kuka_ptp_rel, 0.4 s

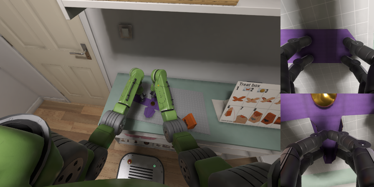R joints -19 21 24 65 128 128 80, 598 -48 837, 17 -5 -98, 31 95 0, 0, tips 19 -4 146, 18 7 146, -18 22 145, -18 -15 144. L joints -11 7 51 45 46 -129 -50, 562 99 821, 1 -1 -100, 31 95 0, 51, tips 18 33 146, 18 -34 147, -18 -33 147, -18 33 147. Torso joints 677. Base. Camera 105 11 1515, 58 9 -81, 15 -99 0

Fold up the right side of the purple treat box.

R: PTP_REL {A1 2.50, A2 7.79, A3 -2.45, A4 -9.57, A5 1.94, A6 4.88, A7 -4.01}
R: GRIP(0.2)
L: PTP_REL {A1 0.01, A2 -0.09, A3 0.07, A4 0.06, A5 0.03, A6 -0.05, A7 0.02}
L: GRIP(50.4)
L: SET_thumb({thumb_x 0.0, thumb_y -0.1, thumb_z 1.1})
L: SET_index({index_x 0.0, index_y 1.2, index_z 0.2})
